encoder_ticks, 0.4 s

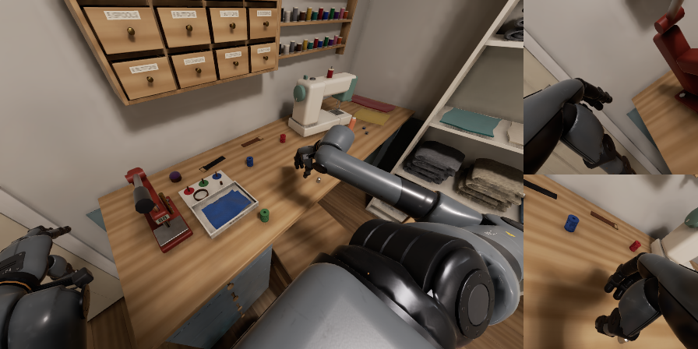R joints -43 60 33 133 46 -66 42, 390 -509 99, 2 1 -100, 90 -43 1, 36, tips 17 20 124, 26 73 125, 6 73 125, -15 73 121. L joints 1 12 -23 138 -15 -77 24, 518 167 156, 43 0 -90, -90 1 -43, 96, tips 17 13 122, 29 -106 123, 6 -107 125, -18 -107 121. Torso joints 574. Base. Head -41 43. Camera 112 -54 554, 55 -48 -69, -66 -75 0
1563,2727,2421,3562,2573,1303,2523,36,17,20,124,26,73,125,6,73,125,-15,73,121,2055,2183,1792,3621,1882,1173,2325,96,17,13,122,29,-106,123,6,-107,125,-18,-107,121,574,0,0,2048,1580,2541

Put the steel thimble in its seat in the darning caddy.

1542,2688,2478,3461,2601,1323,2458,36,17,20,124,26,73,124,6,72,124,-15,73,121,2055,2183,1792,3620,1882,1173,2325,96,17,13,122,29,-106,123,6,-107,125,-18,-107,121,574,0,0,2048,1580,2541
